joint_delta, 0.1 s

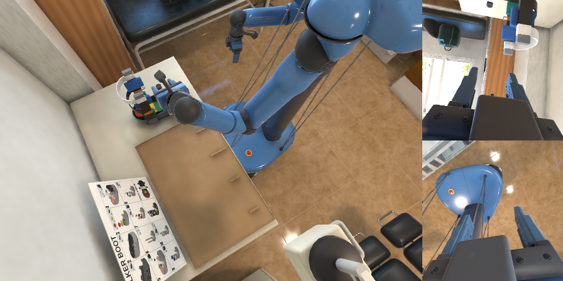R joints 1 -46 140 0 -94 0, 165 -216 103, 0 0 -100, 0 -100 0, 72. L joints 11 19 127 60 -111 141, 510 113 406, 33 -76 -56, 93 37 5, 50. Torso joints 755. Base. Camera 421 591 1121, -5 -34 -94, -98 18 -1

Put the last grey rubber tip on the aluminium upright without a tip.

done
